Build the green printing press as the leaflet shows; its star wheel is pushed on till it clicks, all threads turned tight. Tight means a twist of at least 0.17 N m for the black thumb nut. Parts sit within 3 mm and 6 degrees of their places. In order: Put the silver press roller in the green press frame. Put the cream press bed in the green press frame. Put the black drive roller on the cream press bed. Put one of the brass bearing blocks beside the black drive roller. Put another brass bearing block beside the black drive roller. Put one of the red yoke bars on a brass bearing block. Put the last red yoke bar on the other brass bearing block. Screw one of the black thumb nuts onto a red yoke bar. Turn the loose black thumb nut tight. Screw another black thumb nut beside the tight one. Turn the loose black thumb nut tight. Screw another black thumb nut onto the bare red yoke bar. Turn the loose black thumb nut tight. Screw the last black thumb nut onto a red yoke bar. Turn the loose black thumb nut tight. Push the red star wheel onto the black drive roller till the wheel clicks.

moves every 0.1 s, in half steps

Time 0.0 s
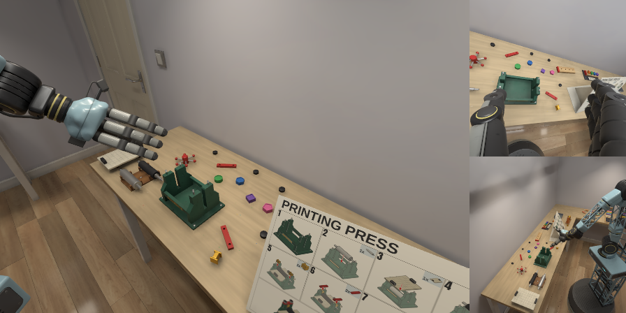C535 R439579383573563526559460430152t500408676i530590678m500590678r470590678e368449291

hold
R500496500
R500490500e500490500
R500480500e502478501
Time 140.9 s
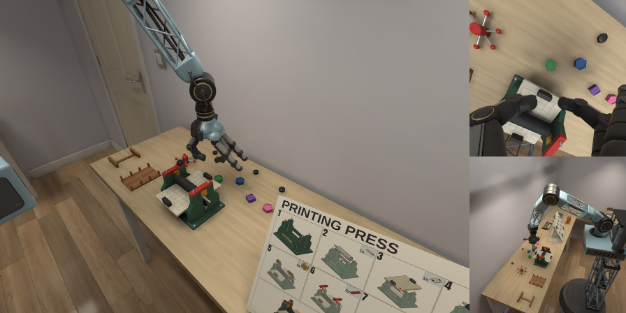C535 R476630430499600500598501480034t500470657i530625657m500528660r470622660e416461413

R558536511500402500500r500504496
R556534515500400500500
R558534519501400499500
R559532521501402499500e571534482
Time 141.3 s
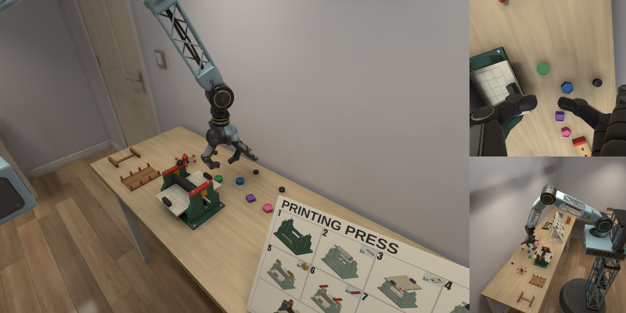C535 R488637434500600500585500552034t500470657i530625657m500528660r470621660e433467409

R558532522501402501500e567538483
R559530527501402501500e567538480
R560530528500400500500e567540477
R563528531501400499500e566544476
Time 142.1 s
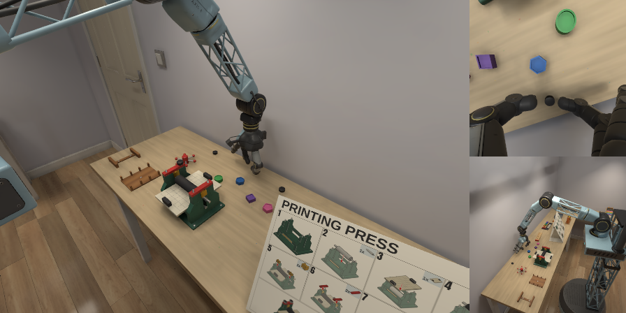C535 R515650448499600499458501591034t500470657i530625657m500528660r470621660e461488401

R548528529501446499500
R525518517501470499500
R508506506
hold
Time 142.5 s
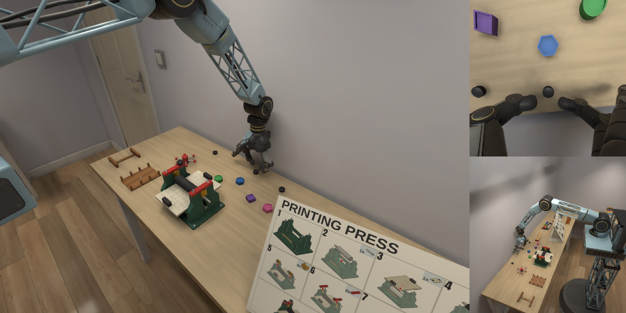C535 R520653451500600499441501581034t500470657i530625657m500528660r470621660e466497398

hold
hold
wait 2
R499500501
hold
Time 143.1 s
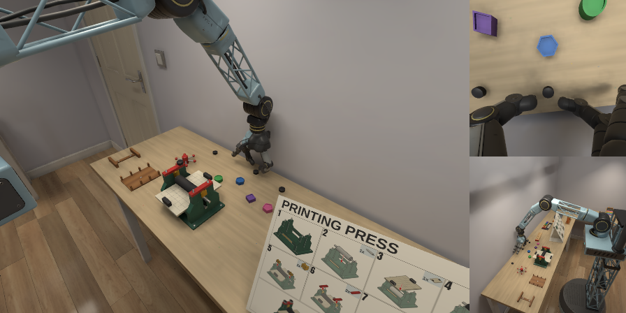C535 R520653451500600500442500581034t500470657i530625657m500528660r470621660e466496398

hold
hold
R496508501
R493516501
R494524500
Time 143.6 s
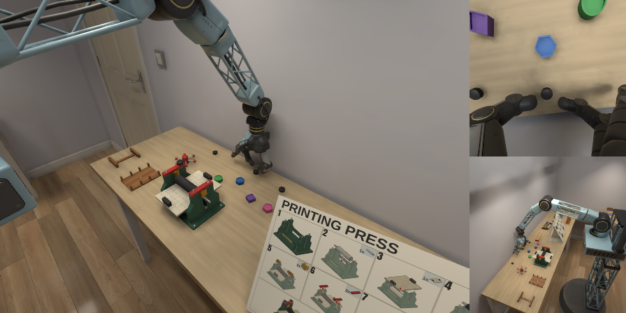C535 R519655451500600499442500581034t500470657i530625657m500528660r470621660e466497399

R500526500t500502500m500498500r500504497
R500520500t500505500m500495500
R501510501t500509500m500492500
R500504500t500511500m500490500
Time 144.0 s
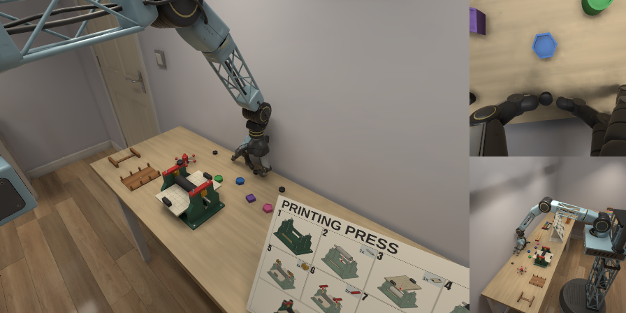C535 R519659451500600499442500581026t500474657i530625657m500523660r470624657e466501399

Rt500509500m500495500
Rm500495500
Rt500496499i500499501m500497498r500499501
Rt500497499i500496504m500494497r500495504
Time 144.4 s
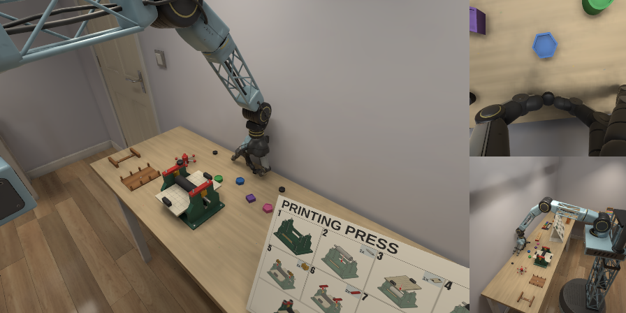C535 R519659451500600500442500581017t500479658i530625657m500520661r470625657e466501399

Ri500494505r500493506
Rt500502499m500495499r500493506
Ri500496503r500492506
hold
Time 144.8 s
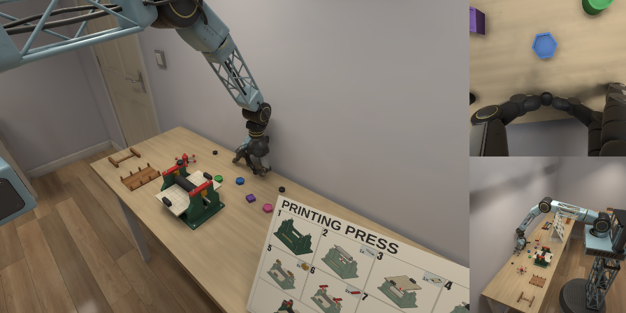C535 R519659451500600499442500581017t500477657i530615665m500517660r470617664e466501399

Rt500503499i500502498
R499486499501496499500m500496499r500497502
R499458499503488497500i500504497
R494428497507478493500t500504498m500495498r500498502
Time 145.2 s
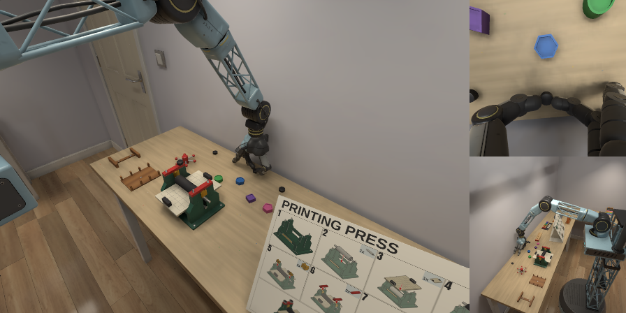C535 R519655451501600500439500579016t500477658i530612667m500516660r470612667e466497398

R487414493512466486500i500503497r500497502e486394477
R480412488515458480500t500505498i500501499m500493497r500496503e481384471
R469412485516452476500i500499501e477382467
R461412482517450472500t500506497i500500499m500492496r500496503
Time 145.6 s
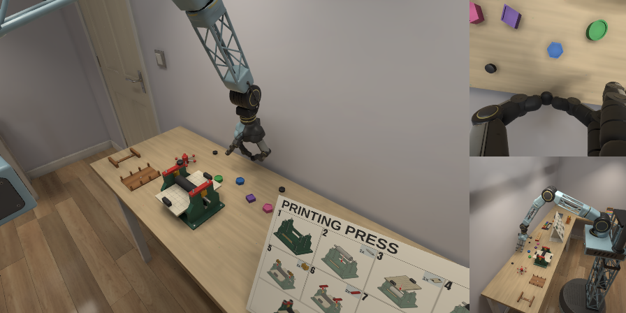C535 R515637449513598513418503558015t500478658i530611668m500517660r470608670e462473393

R447416476516446468500t500507497i500499500m500491496
R434420472513442465500i500498501m500490495r500497502
R421428467508440465500i500492505
R416436465502440465500
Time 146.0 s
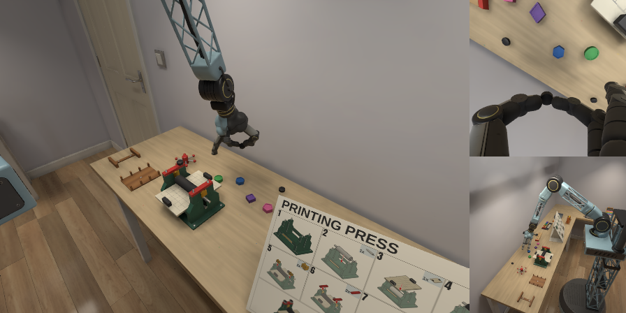C535 R502620444527591532405522520015t500478658i530609669m500517660r470605672e450451388

R413446464495438469500i500492504
R410454464488440473500i500495503r500499501e405448514
R410462462481440477500i500495502
R407468461475440483500i500495502r500500499
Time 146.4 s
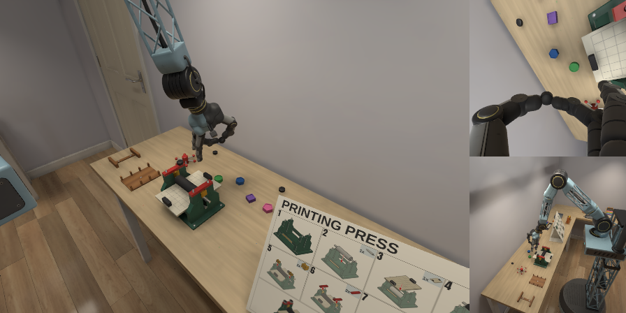C535 R483609436530587539412541475015t500478658i530600674m500517660r470605672e430439391

R403476463469438491500i500497501r500503498
R403484463466438497500i500497501
R405492461465440501500
R405498461462440504500
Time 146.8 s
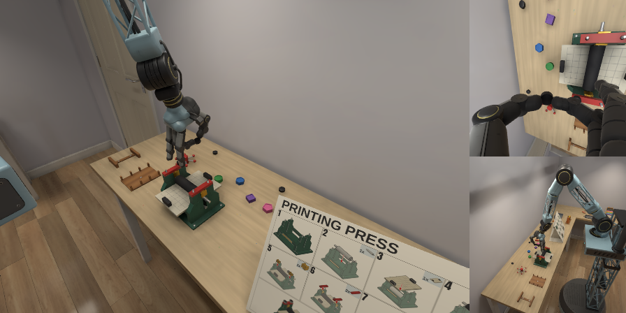C535 R461605427518594529437534430015t500478658i530595676m500517660r470605672e420430386

R407508464463442508500
R413516467466446511500e579500455
R420530469469448511500e577520479
R420548472472448511500
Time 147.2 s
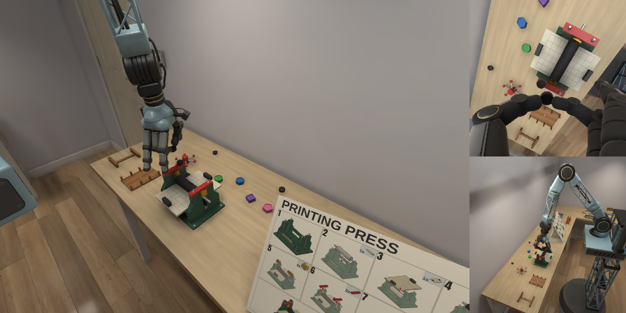C535 R442608419505599510471511405015t500478658i530595676m500517660r470606672e430429380

R441564482479458510500
R472570491487472507500
R493550496496486504500
R499520499
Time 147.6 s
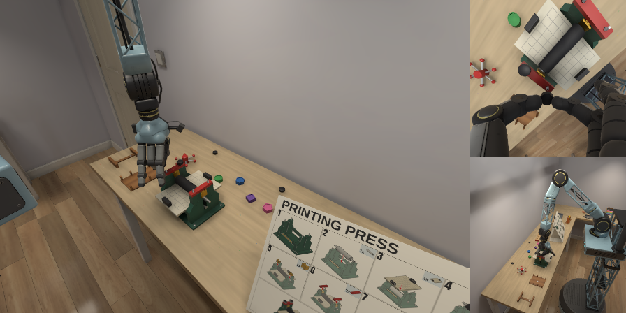C535 R434621416500600500493500400015t500478658i530595676m500517660r470606672e437440387

R500502500
R500500500500500500500
hold
R500500500
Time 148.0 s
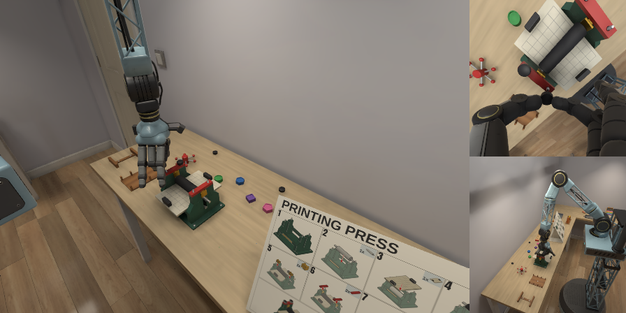C535 R434621416500600500494500400015t500478658i530595676m500517660r470606672e437440387

R501500499
R504504499
R507508499
R507508499
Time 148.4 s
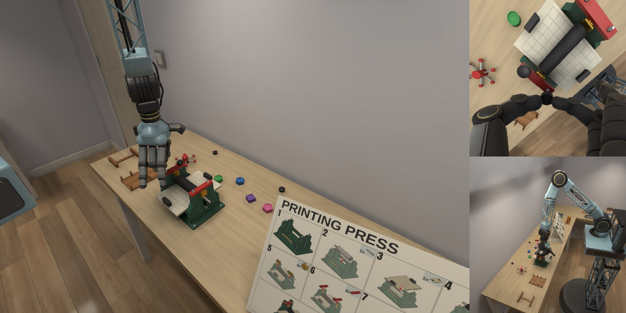C535 R434622416500600500494500400015t500478658i530595676m500517660r470606672e438441388

R507508499
R504510499
R501510499
R500510500
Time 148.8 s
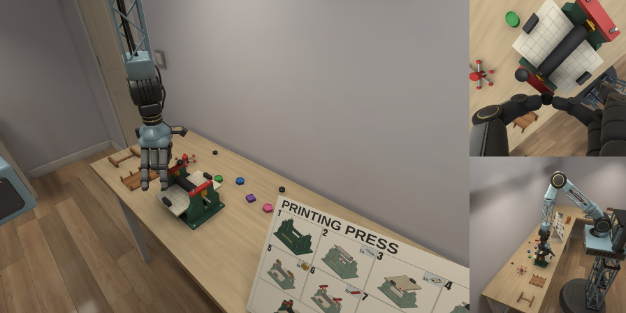C535 R435624416500600500494500400015t500478658i530595676m500517660r470606672e438443389

R500510500
R500508500
hold
R500500500
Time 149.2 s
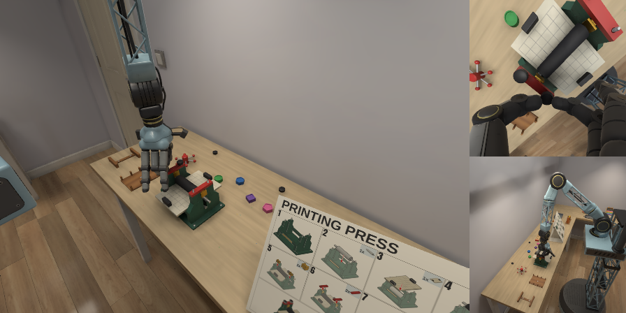C535 R435626416500600500494500400015t500478658i530595676m500517660r470606672e438444390

hold
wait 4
R499500501500546500500
R497500503500594500500
R497502503500614500500
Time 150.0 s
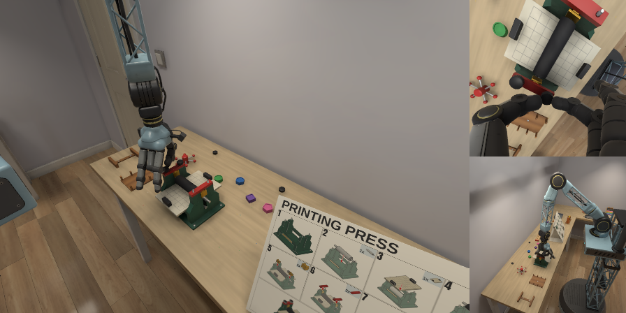C535 R435626416500600500461500408015t500478658i530595676m500517660r470606672e435443392

R499502504500614500500
R500500503499614499500
R500500503499614499500
R500502503500612500500
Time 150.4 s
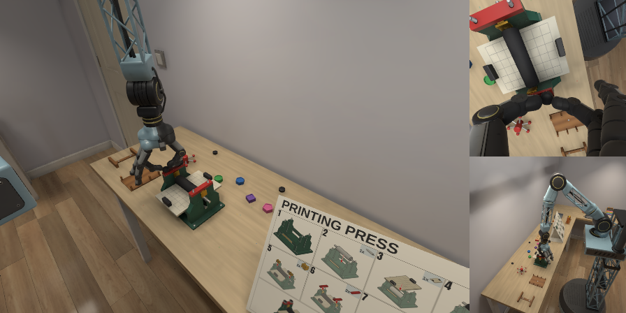C535 R435626416500600499405500469015t500478658i530595676m500517660r470606672e430443395

R501502504500612500500
R501500504500614500500
R501502504500614500500
R503502503500612500500
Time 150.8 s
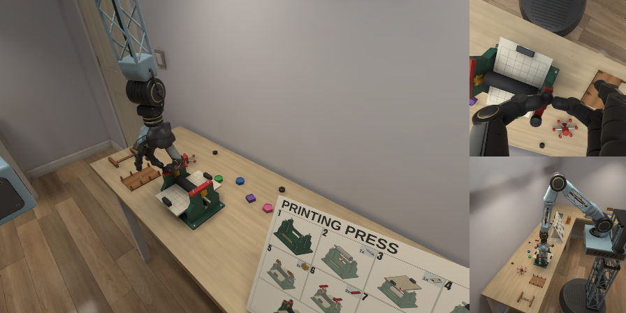C535 R435626417500600500414500551015t500478658i530595676m500517660r470606672e427443396

R501502501500612500500e474502514
R501502501500612500500
R501502501500620500500
R503502500499618499500
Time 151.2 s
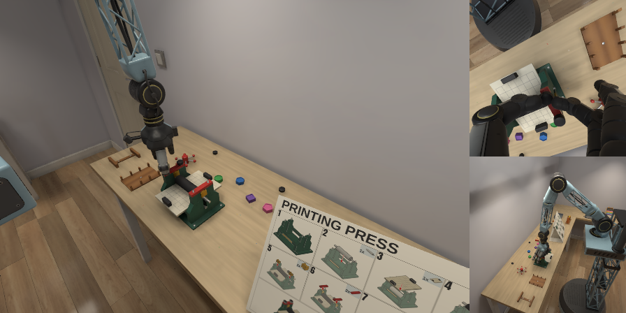C535 R436626417499600500480500598015t500478658i530595676m500516660r470606672e422443399

R503502500499614499500
R501502499501612499500
R501502499501612499500
R501502499500614500500
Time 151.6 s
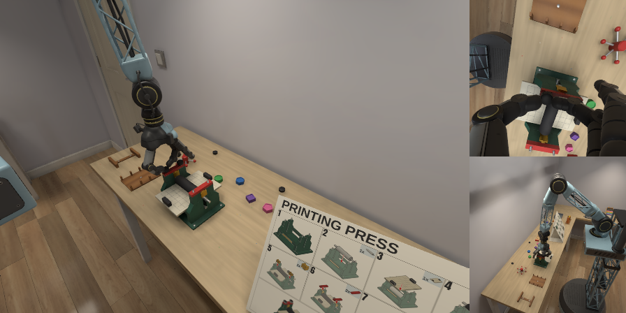C535 R436626416500600500561500580015t500478658i530595676m500516660r470606672e416444401

R500502500500612500500
R499502499500610500500
R499502499500608500500e440514524
R499500499500602500500
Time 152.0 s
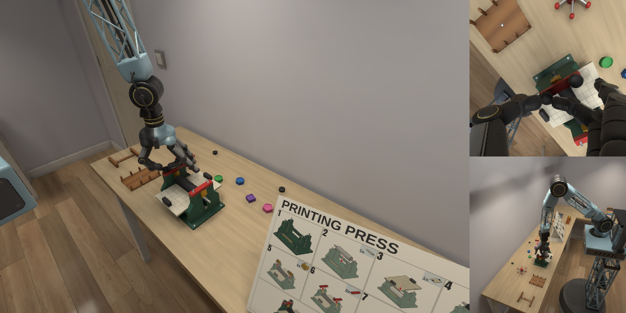C535 R436626416499600500600501509015t500478658i530595676m500517660r470606672e406445405

R499500501499598499500
R500502500499594499500
R499502501500588500500
R499502501500586500500
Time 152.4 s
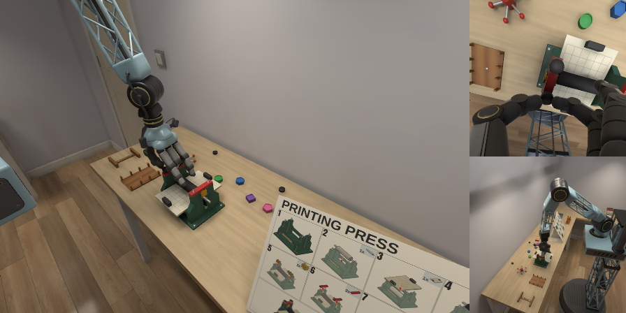C535 R436626416500600500581500442015t500478658i530595676m500517660r470606672e396448409

R499500501500586500500e459514515
R499500501499584499500
R499502501500582500500
R499502501500582500500
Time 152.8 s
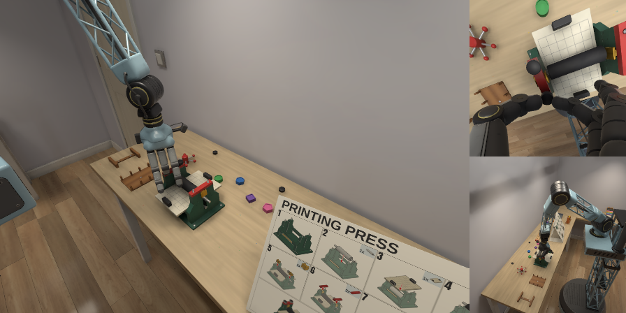C535 R435626416500600500531500405015t500479658i530595676m500517660r470606672e389451412

R499500501500584500500e470514509
R499500501500584500500
R500502503500582500500
R500502503500582500500e474512508
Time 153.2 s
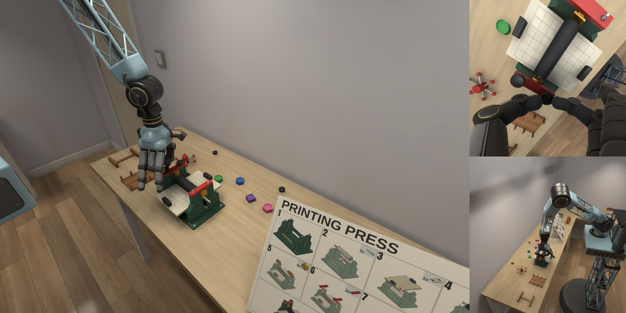C535 R435626416500600500469500405015t500479658i530595676m500517660r470606672e384453413

R500500503500582500500
R500500503500582500500
R500502503500580500500e481512507
R500502503500580500500
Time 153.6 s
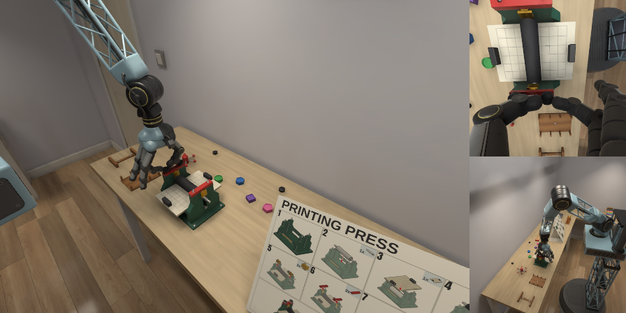C535 R435626416500600500420500440015t500479658i530595676m500517660r470606672e379456415

R500500503500580500500
R500500503500572500500t500504498m500493497r500501499e484510504
R500502503500548500500t500501499m500498499r500501500
R500500503500522500500t500499500m500501500r500501500
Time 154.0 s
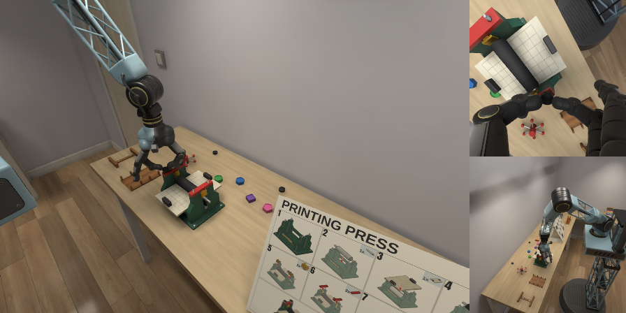C535 R435626416500600500401500486015t500478658i530595676m500517660r470604673e376457415

hold
Rt500499500m500502500
Rt500498500m500502500
R499500499500500500500t500496500i500504498m500505500r500503498
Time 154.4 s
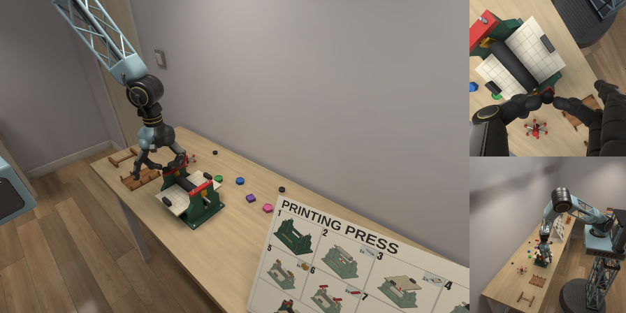C535 R435626417500600500401500489018t500478658i530595676m500519660r470605672e376457415

Rt500497500i500515492m500504500r500508494
R500500500500478500500i500517491r500514490
R500500500500444500500i500516490r500511492
R501500499500424500500i500515490r500509493e511494497
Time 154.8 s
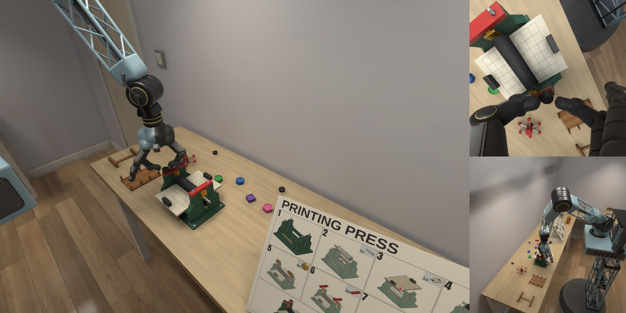C535 R435626417500600500404500471024t500475658i530611667m500523660r470614666e378456415

R500500497500418500500i500512491r500505496
R500500497500418500500i500508493r500505496
R501498499500418500500t500501500i500503497
R503498497500416500500i500504496r500505496e513492496
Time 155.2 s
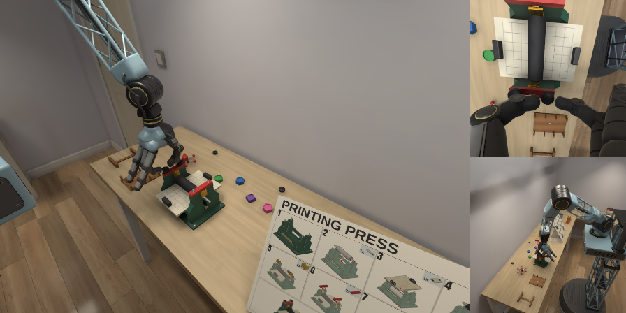C535 R435626416500600500439500421025t500475658i530620661m500523660r470618663e381454414

R500500497500416500500i500505496r500505495
R500500500500418500500r500505495
R503498500500418500500i500504496r500505496
R501498499500418500500i500501499r500503497
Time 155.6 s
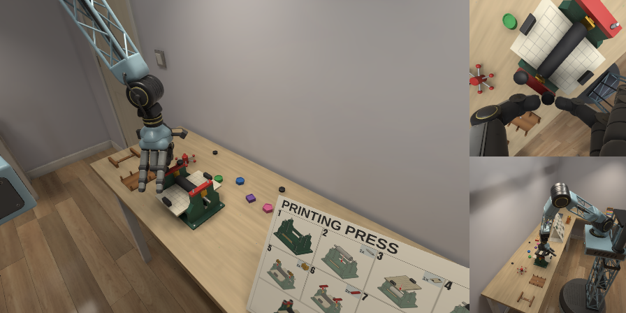C535 R435626416500600500496500400024t500475658i530624658m500523660r470620661e385452413

R501500499500416500500r500505496
R500500500500414500500r500502498e521492493
R503498500500414500500
R500498500500416500500
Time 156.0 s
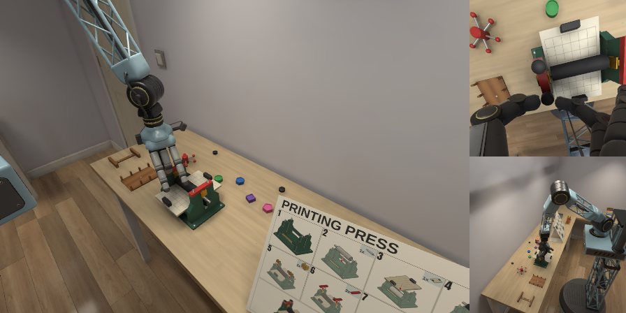C535 R436626416500600500556500417024t500475658i530624657m500523660r470624657e391450411

R501500501500416500500
R503500500500412500500
R501500499500410500500
R500500500500406500500
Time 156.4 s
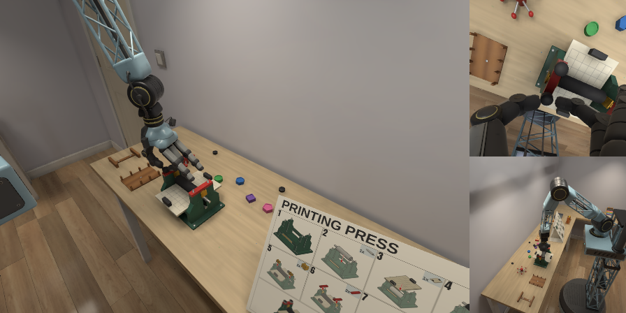C535 R436626416500600500595500469024t500475658i530624657m500523660r470624657e399447408

R500500500499402501500
R501500501499400501500
R499500501500396500500e546490481
R500498500500392500500
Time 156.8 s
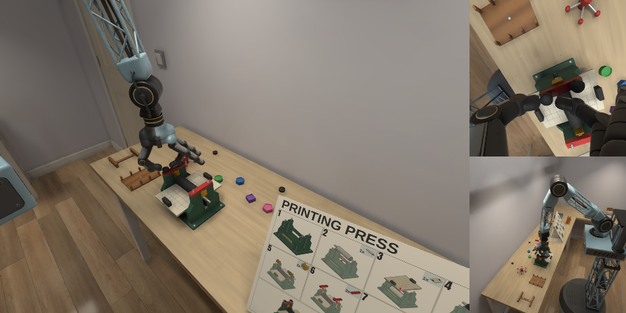C535 R436626417500600500591500542024t500475658i530624657m500523660r470624657e409445404

R500498500501390501500
R499500501500388503500
R500500500500388500500
R497500500500390500500
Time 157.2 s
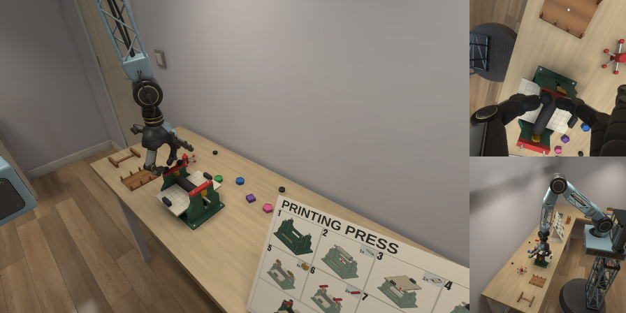C535 R436626417500600500529500596024t500475658i530624657m500523660r470624657e418443400

R497500500500390500500
R500500500500390500500
R500500500500390500500
R499500499500390500500
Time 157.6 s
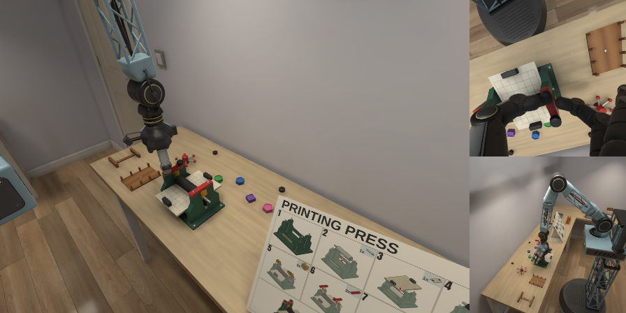C535 R435626417500600500449500586024t500475658i530624657m500523660r470624657e423443398

R499500499500390500500
R500500497499390501500
R500500497499390501500
R500500497500388500500t500501500m500498500e513500493
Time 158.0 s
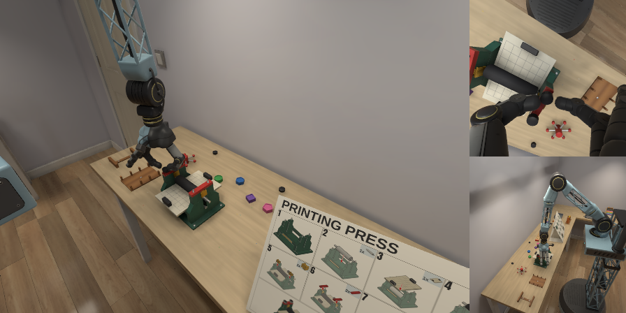C535 R435626416500600499402500520024t500475658i530624657m500523660r470624657e428443396

R500500497500388500500t500505500m500495500
R500500500500398500500m500495500
R500500500500436500500m500495500
Rt500500499m500499499
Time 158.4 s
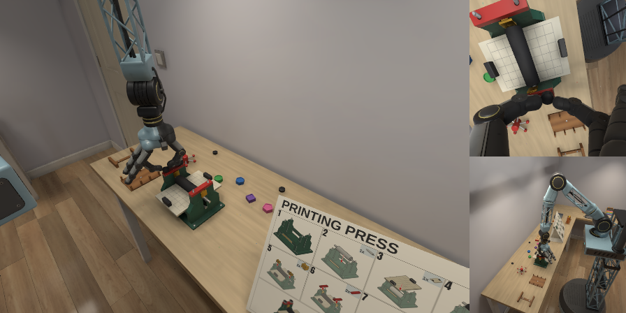C535 R435626416500600500411500455017t500478658i530624657m500518660r470624657e430443394

Rt500501498i500498502m500496497r500497502
Rt500504497i500494505m500492495r500493506
Rt500506497i500493506m500490495r500493506
Ri500492506r500492506
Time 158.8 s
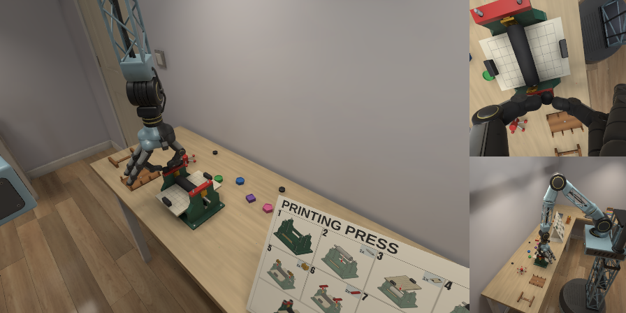C535 R435626416500600499412500452016t500478658i530620661m500517659r470619662e430443394

Rt500508496i500492506m500489495r500492506
Ri500492506r500492506
Ri500492505r500492505
Ri500492505r500492505
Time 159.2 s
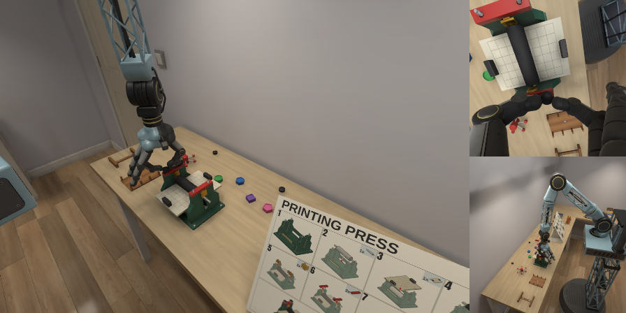C535 R435626416500600499412500452016t500478658i530610668m500517660r470610669e430443394

Ri500492505r500492505
Rt500508496i500492505r500492505
Ri500493504r500493504
R500500500500508500500
